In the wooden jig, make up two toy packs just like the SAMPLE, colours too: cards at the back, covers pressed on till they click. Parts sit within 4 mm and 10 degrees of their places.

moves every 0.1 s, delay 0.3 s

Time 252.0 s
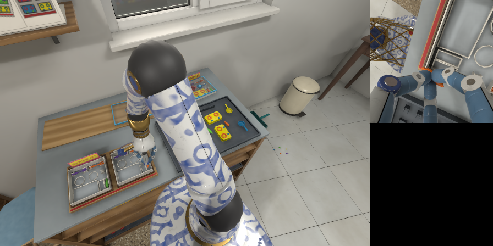C552 R457674328501596471477528593003t500492645i509504645m490504645e484547308

R446500476506494501500
R450501477505495500500
R457503481504496500500
R468510486504497501500
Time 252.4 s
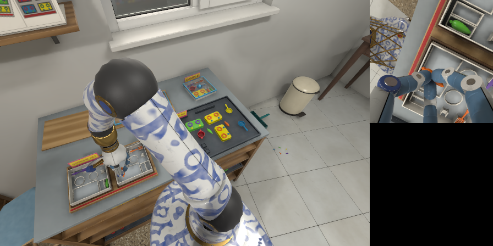C552 R430675316503598483466517592003t500492645i509504645m490504645e472550299

R480515491503498501500
R491511496
hold
R500500500
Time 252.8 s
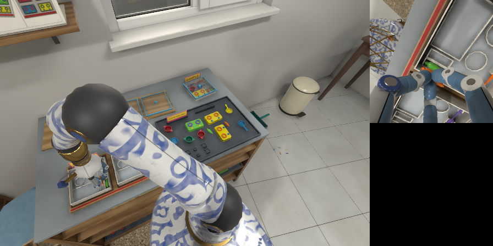C552 R411677308505599490460511591003t500492645i509504645m490504645e461556292

hold
R500501501
R501507502501500501500
R501514503501499501500
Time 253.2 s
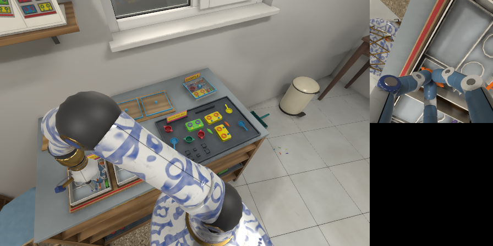C552 R409680307504600491459510591003t500492645i509504645m490504645e458558292

R500514502
R500511501500500501500
R501508499
R501506498
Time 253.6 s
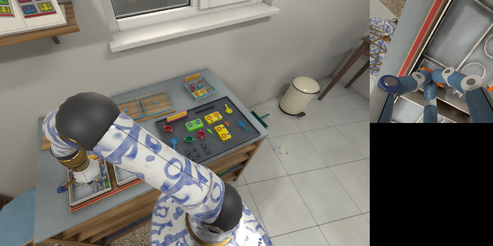C552 R409683308504600492459509591003t500492645i509504645m490504645e457560292

Rt500499500i498500499m503500499
Rt500496501i501502500m500502500
Rt500494501i504503501m498503501
Rt500495501m497503501
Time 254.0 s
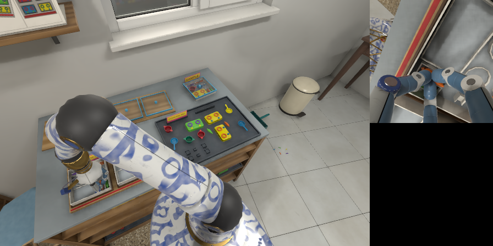C552 R409687308503600492458509591003t500492645i509504645m490504645e456562293

Rt500497501
hold
R500499500
R500497501
